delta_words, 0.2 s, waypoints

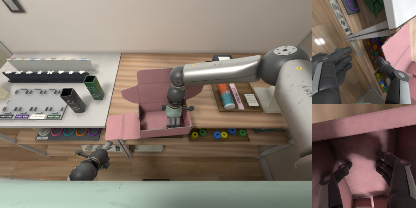R 85 682 361, 0 100 -1, 2 -1 -100, 59, tips 0 -39 145, 23 38 147, 0 38 147, -23 38 147. L -246 718 201, -1 82 57, 45 -51 73, 60, tips 0 40 145, 23 -37 147, 0 -38 147, -23 -38 147. Base. Head 0 56. Camera 1563, 0 83 56, 100 0 0

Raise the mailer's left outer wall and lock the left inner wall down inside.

R down 13 tipaway 1 open 2t500498501i500500500m500500501r500500500 L left 10 down 20 away 40 tipaway 10 cw 6 tipleft 3t500500500i500500500m500500500r500500500 B500500500 E502499
